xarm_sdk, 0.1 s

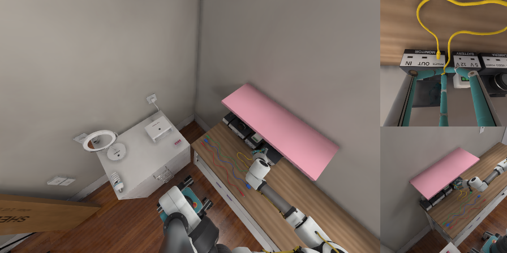R 689 -86 853, 71 8 -70, 28 88 38, 7, tips 0 -6 199, 9 6 201, -11 7 199. Base. Camera 128 42 1760, 30 36 -88, 76 -65 -1
arm.set_servo_cartesian([689.2, -85.8, 853.0, 151.2, 37.1, 144.0])
arm.set_gripper_position(35)
arm.move_thumb(0.0, -5.9, 198.8)
arm.move_index(8.8, 6.0, 201.3)
arm.move_middle(-11.1, 7.3, 199.3)
base.move(0.0, 0.0, 0.0)

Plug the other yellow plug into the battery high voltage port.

arm.set_servo_cartesian([699.6, -89.6, 845.7, 151.0, 37.2, 143.8])
arm.set_gripper_position(0)
arm.move_thumb(0.0, -2.4, 197.6)
arm.move_index(3.5, -0.7, 198.7)
arm.move_middle(-10.9, 7.4, 199.3)
base.move(0.1, -0.1, 0.0)
